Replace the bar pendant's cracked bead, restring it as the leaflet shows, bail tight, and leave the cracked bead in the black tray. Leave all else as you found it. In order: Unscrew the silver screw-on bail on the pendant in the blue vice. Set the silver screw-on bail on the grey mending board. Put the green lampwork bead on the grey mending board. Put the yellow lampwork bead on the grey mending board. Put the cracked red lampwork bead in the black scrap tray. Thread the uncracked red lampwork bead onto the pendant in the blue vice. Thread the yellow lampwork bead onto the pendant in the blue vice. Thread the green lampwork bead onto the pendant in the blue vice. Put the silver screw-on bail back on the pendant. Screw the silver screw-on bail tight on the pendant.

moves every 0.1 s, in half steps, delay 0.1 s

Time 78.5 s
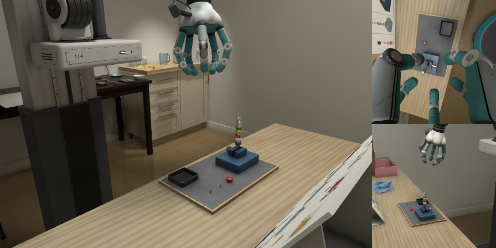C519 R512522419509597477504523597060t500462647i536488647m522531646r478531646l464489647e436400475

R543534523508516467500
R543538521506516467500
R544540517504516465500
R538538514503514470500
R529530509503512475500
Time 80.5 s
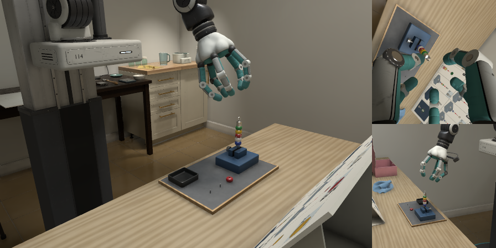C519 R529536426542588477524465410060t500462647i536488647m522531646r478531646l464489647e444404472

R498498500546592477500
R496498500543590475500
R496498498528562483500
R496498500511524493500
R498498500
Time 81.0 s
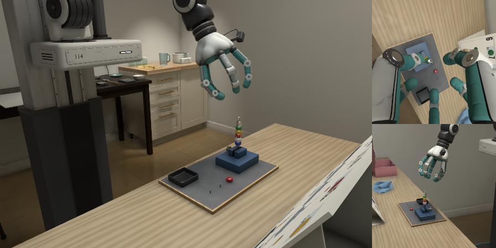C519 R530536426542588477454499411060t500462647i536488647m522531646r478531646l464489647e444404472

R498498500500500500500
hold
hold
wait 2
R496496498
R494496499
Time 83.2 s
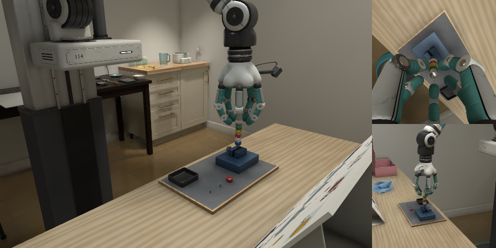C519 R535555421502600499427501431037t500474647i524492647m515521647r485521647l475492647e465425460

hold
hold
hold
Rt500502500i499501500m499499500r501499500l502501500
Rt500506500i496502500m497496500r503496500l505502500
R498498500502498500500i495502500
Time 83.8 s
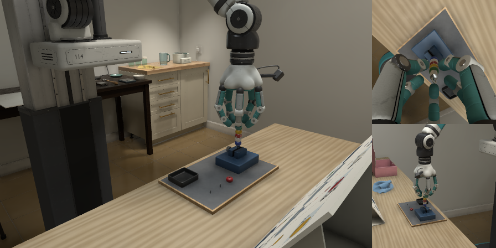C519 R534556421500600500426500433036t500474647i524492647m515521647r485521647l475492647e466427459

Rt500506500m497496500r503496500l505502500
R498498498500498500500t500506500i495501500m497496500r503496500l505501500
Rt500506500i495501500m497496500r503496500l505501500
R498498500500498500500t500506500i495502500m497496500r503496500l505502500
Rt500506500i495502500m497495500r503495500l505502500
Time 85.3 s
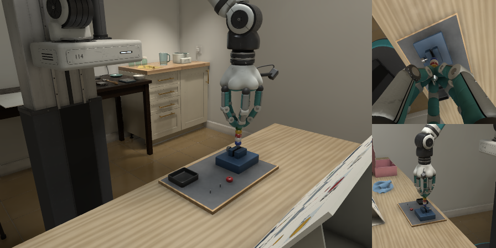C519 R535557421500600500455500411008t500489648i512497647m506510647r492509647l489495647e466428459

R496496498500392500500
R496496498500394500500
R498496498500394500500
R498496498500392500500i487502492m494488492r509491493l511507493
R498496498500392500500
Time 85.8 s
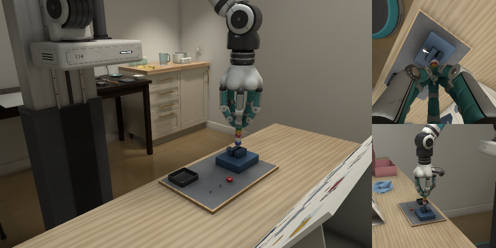C519 R535557421500600500550500413008t500489648i512497647m507510647r492509647l489496647e466428459

R498496498500394500500
R498496498500394500500
R498496500500394500500
R498496500500394500500
R498496500500394500500
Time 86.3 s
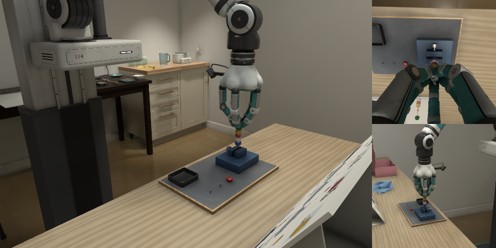C519 R535556421499600500600501495008t500489648i512497647m508510647r493510647l489496647e466428459

R498496500500394500500i486501493
R498496500500394498500
R496496500500394498500
R496496500500394500500
R498498500500394500500
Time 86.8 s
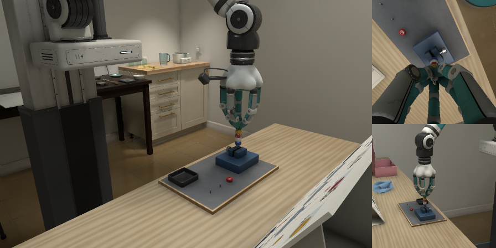C519 R535556421500600500558500581008t500489648i511496647m508510647r493510647l489497647e466427459

R498498500500394500500
R496496500500394500500
R496496500500394500500
R496496500500394500500
R496496500500400500500
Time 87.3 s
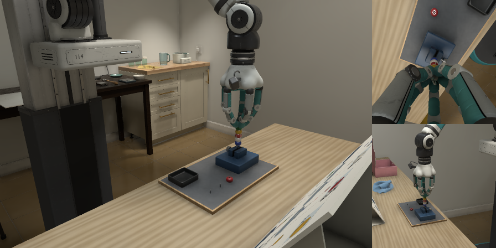C519 R535556421500600500464500593008t500489648i511496647m508510647r493510647l489497647e466427459

R496498500500438500500
R496498498500478500500
hold
Ri487503492r508489492l512504492
Rt500509495i490502494m495491494r506492494l509503494
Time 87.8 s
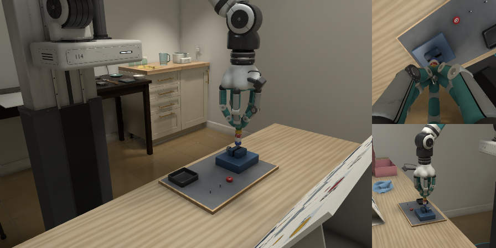C519 R535556421500600500425500566008t500489648i511496647m508510647r493510647l489498647e466427459

Rt500503498i497501498m498497498r502497498l503500498
R496496500500502500500t500499500i501500500m500501500r499500500l500499500
R496496500500504500500
R498498500500514500500i501500500m501501500r500501500l500499500
R498498500500548500500t500500499m501501500r500501500
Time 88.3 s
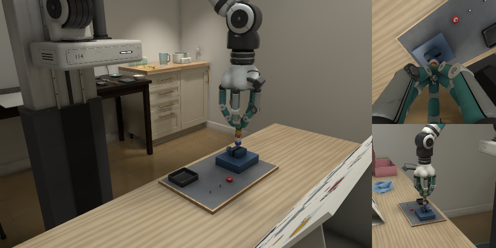C519 R535556421500600500427500568012t500487648i513495647m508511647r492511648l487497647e466427459

R498498500500584500500t500497499i503499499m502503499r499503499l498499499
R496498500500602498500t500493499i506498499m503505500r496505499l494498499
R496498500500606498500r497504499
R498496498500606500500t500497499i503499500m501502500r498502500l497498500
R498498498500606500500
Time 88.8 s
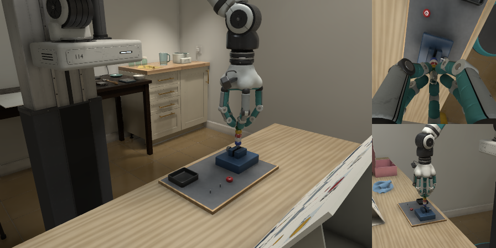C519 R535556421500600500500500600023t500480647i518494646m511515647r489515646l482495646e466427459

R498498500500606500500t500501500
R498498500500604500500
R498498500500604500500
R496498500500606500500
R496498500500606500500
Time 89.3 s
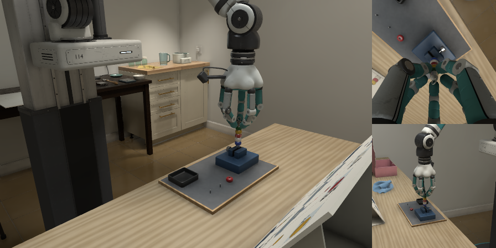C519 R535556421500600500584500555022t500481647i518494646m511515646r489516647l482494646e466428459

R498498498500606498500
R498498498500606498500
R498498500500604500500
R498498500500604500500
R496498500500606500500
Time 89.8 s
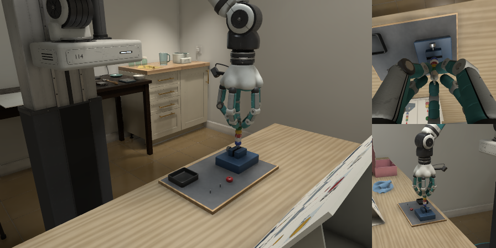C519 R535556421500600500592500460022t500481647i518494646m511515646r489516647l482494646e466427459

R496496500500606500500
R498496500500606498500
R498498498500606498500
R496498498500604500500
R496498500500604500500
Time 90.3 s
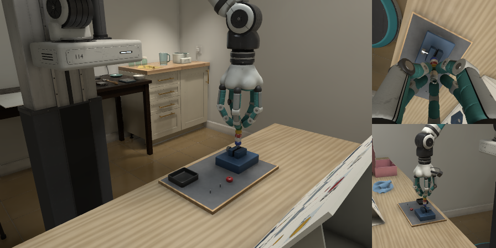C519 R535556421500600500517500401022t500481647i518494646m511515646r489516647l482494646e466427459

R498498500500606500500
R498498500500606498500
R498498500500606498500
R496498500500606500500
R496498498500604500500
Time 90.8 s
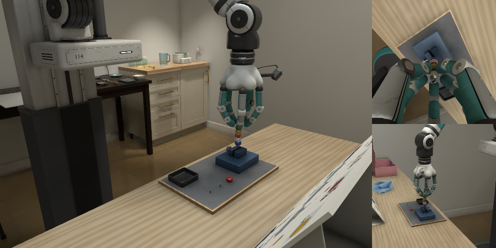C519 R535556421500600500427500432022t500481647i518494646m511515646r489516647l482494646e466427459

R498498500500604500500
R498498500500606500500
R498498500500606500500
R496498500500578500500
R496498500500534500500
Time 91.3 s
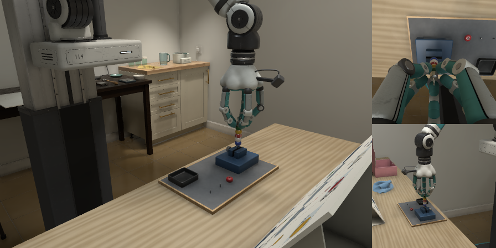C519 R535556421500600500402500522022t500481647i518494646m511515646r489516647l482494646e466428459

R498498500500508500500
hold
Rt500501500i501500500
Rt500504500i497501500m498497500r502497500l503501500
R496496498500498498500t500505500i496502500m497496500r503496500l504501500
Rt500506500r503496500l505502500
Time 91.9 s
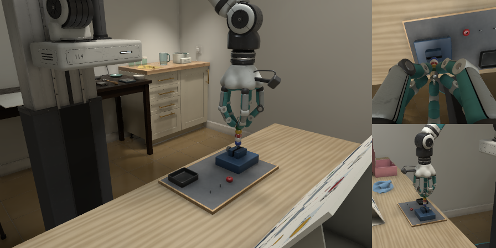C519 R535556421500600500404500530020t500483647i518494646m511515646r489515647l482494646e467428459

R498498500500498500500t500506500i496502500m497496500r503496500l505502500
R498498500t500502500i496501500m497496500r503496500l505502500
R496498500500498500500t500500499i496501500m497496500r503495500l505502500
R496498500500472500500i495501500m500500499r500499499l501500499
R498500500500430500500t500505498i498501499m498497498r502497498l504501498
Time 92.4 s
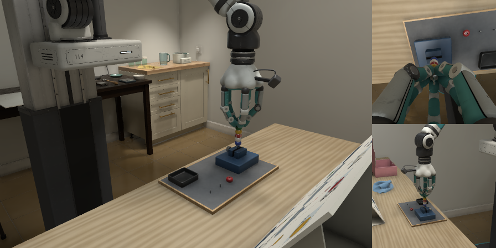C519 R535556421500600500404500528011t500487648i513496647m508510648r492511648l487496648e466427459

R498500500500402500500t500508497i493503496m495493496r505494495l508504495
R496498500500394500500t500511495i489503492m492489493r509490492l513505492
R496498498500394500500i488503492m492488492r510488492l513505492
R496498498500394500500r509489492
R496498498500394500500l512505493
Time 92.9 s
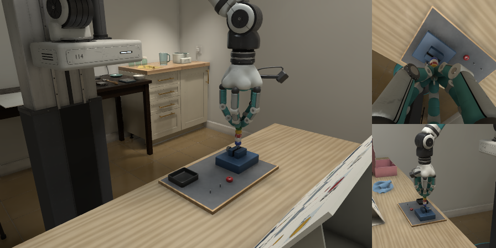C519 R535556421500600500415499447008t500488647i511496646m507510647r493510647l489496647e466427459

R498498498502394500500
R498498498502394500500
R498498500500394498500
R498498500500394498500
R498498498500394500500
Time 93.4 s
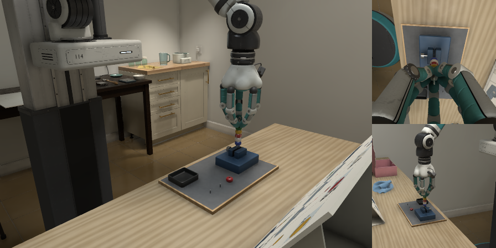C519 R535556421500600500498500400008t500488647i511496646m507510647r493509647l489496647e466427459

R498498498500394500500
R498498500500394500500
R498498500500396500500
R498498500500394500500
R498498500500394500500
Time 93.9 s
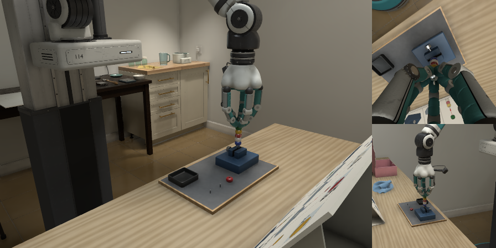C519 R535556421500600500583500444008t500488647i511496646m507510647r493509647l489496647e466427459

R498498500500394500500i489504493r508490493l512506493
R496498500500394500500
R496498498500394500500
R498498498500394500500
R498498500500394500500
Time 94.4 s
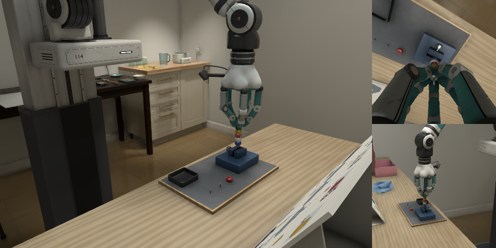C519 R535556421500600500592500539008t500488647i511496646m507510647r493510647l489496647e466427459

R498498500500394500500
R498498500500394500500
R496498500500394500500
R496498500500394500500
R496498500500396500500
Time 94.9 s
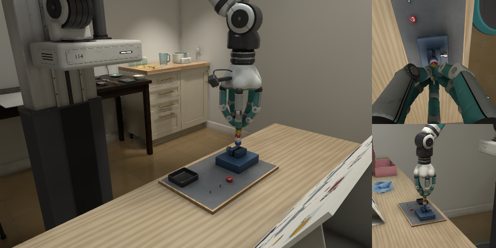C519 R535556421500600500518500598008t500488647i511496646m507510647r493510647l489496647e466427459

R496498500500396500500
R496498500500394500500
R496498500502406500500
R496498500502446500500
hold
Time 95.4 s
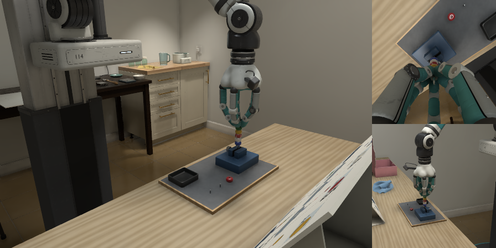C519 R535556421500600500430500571008t500488647i511496646m507510647r493510647l489496647e466427459

hold
Rt500509495i490504494m493489493r508491494l511505493
R496498500500502500500t500504498i495502497m497495497r504496497l505502497
R496498500500504500500t500499500i501500500m500501500r499500500l499500500
R496498500500514500500
R498498498500550500500m500501500r500501500
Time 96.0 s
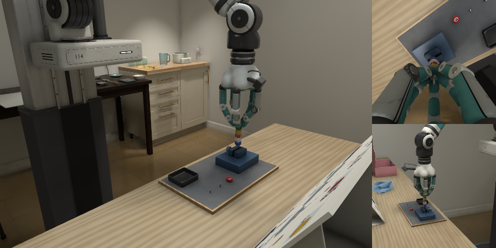C519 R535556421500600500426500567010t500487647i512496646m508510647r493510647l488496647e466427459

R498498498500586500500t500500499i500500499m500501500r500501500l499500500
R498498500500602500500t500498499i502499499m501502499r499502499l499499499
R496498500498604500500t500494499i506498500m503505499r496504499l495498499
R498498500498606500500m503504500
R498498500500606498500t500497500i504499501r498503500
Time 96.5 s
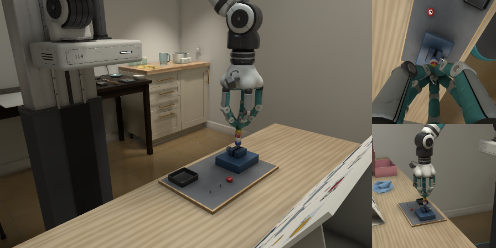C519 R535556421500600500490500600015t500484647i515495646m509513646r491513647l486495647e466427459

R498498498500606498500i501500500m501501500
R498496498500604500500i499500500
R498496500500604500500
R498498500500606500500
R498498500500606500500l501500500
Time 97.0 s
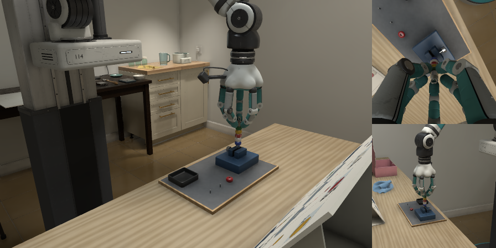C519 R535556421500600500578500563022t500481647i518494646m511515646r489515646l482494646e466427459

R496498500500606500500
R496498500500606500500
R498498498500604500500
R498498498500604498500
R496498500500606498500
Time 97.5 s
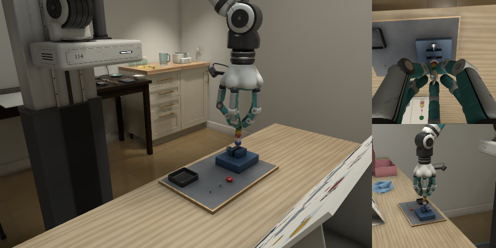C519 R535556421499600500595500469022t500481647i517494646m511515646r489515646l483494646e466427459

R496498500500606500500
R498498500500606500500
R498498500500606500500
R498498500500604498500
R496498498500604498500
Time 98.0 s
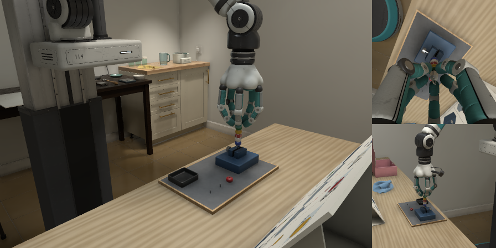C519 R535556421499600500526500403022t500481647i517494646m511515646r489515646l483494646e466427459

R496498498500606500500
R498498500500606500500
R498498500500606500500
R496498500500606500500
R496498500500604498500
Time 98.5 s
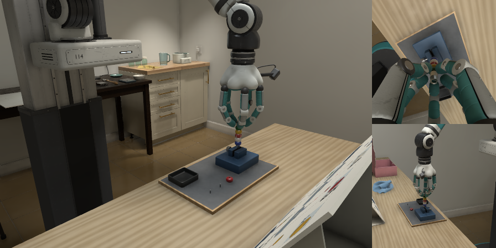C519 R535556421500600500434500425022t500481647i517494646m511515646r489515646l483494646e466427459

R498498500500604498500
R498496498500606500500
R498498498500606500500
R498498500500578500500
R496498500500534500500
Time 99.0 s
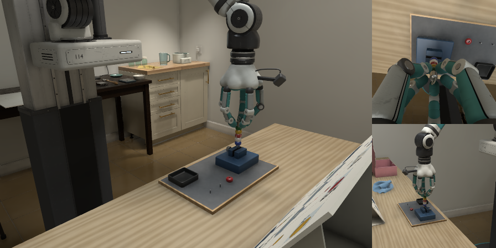C519 R535556421500600500401500514022t500481647i517494646m511515646r489515646l483494646e466427459

R498498500500508500500
hold
Ri501500500
Rt500504500i497501500m498497500r502497500l503501500
R496496500500498500500t500505500i496502500m497496500r502496500l504502500
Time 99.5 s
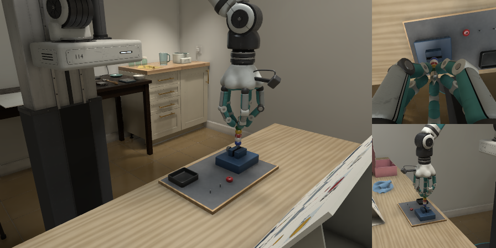C519 R535556421500600500404500530022t500481647i517494646m511515646r489515646l483494646e466428459

Rt500505500r503496500l504502500
R496498500500498500500t500505500i496502500m497496500r503496500l505502500
Rt500505500i496501500m497496500r503496500l505501500
R496498498500498500500t500500499i496501500m497496500r503496500l505501500
R496498498500470500500t500503498i498501499m498497498r502497498l503501498
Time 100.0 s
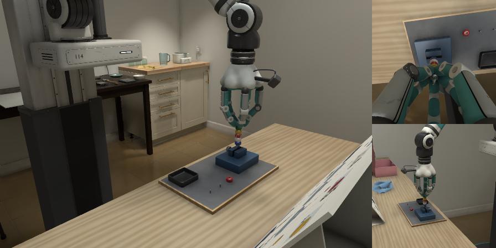C519 R535556421500600500404500528011t500487648i513496647m508511647r492511648l488496648e466427459

R498500500500430500500t500506496i494502496m496494495r505494495l508503495
R498500500500404498500t500510495i490503493m494491493r507491492l512505492
R498498498500394498500t500510495i488503493m493490493r508490493l513505492
R496498498500394500500m493490493r507490493l512505492
R498498498500394500500
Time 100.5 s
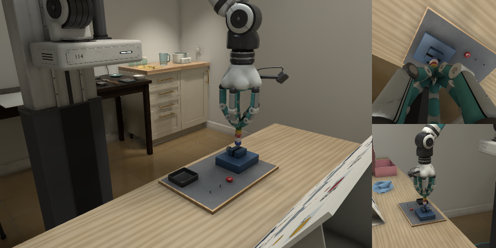C519 R535556421500600500410500456008t500488646i512496646m507510646r493510646l489496647e466427459

R498496498500394500500m494490493
R496496498500394500500
R498498500500394500500
R498498500500394500500
R498496498500394500500
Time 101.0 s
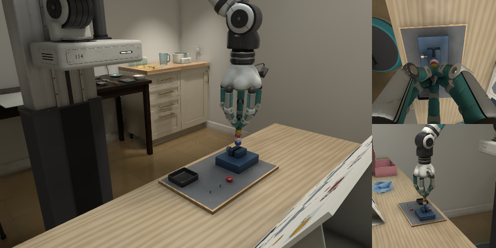C519 R535556421500600500488500401008t500488647i512496646m507510646r493510646l489496646e466427459

R498496498500394500500
R498498498500394500500
R498498500500394500500
R498498500500394500500
R496498500500394500500
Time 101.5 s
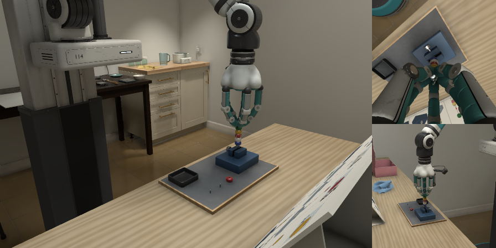C519 R535556421500600500577500436008t500488647i512496646m507510646r493510646l489496646e466427459

R496498500500396500500i489502493r508491493l511506493
R498498500500396500500
R498496500500394500500
R498496500500394500500
R498498500500394500500
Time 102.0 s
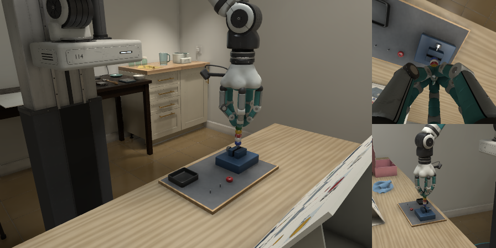C519 R535556421500600500596500529008t500488646i512496646m507510646r493510646l489497646e466427459

R496498500500394500500
R496496500500394500500
R496496500500394500500
R496498500500394500500
R496498500500394500500
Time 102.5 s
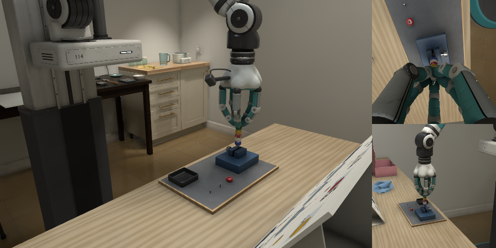C519 R535556421500600500528500596008t500488646i512496646m507510646r493510646l489497646e466427459

R496496500500394500500
R496496500500394500500i489502494r507490493l511504493
R496498500500394500500
R496498498500408500500
R496498498500448500500
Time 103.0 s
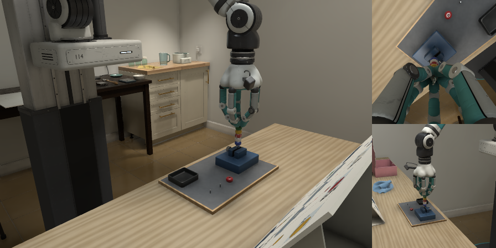C519 R535556421500600500435500576008t500488647i512496646m507510646r493510646l489497646e466427459

R498498498500484500500
R498496500500498500500
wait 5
Rt500506497i493502496m496493496r505493496l507502496
R498496498500502500500t500501499i498500499m499498499r501498499l502501499
R498496498500504500500t500499500i501500500m500501500r500501500l499500500
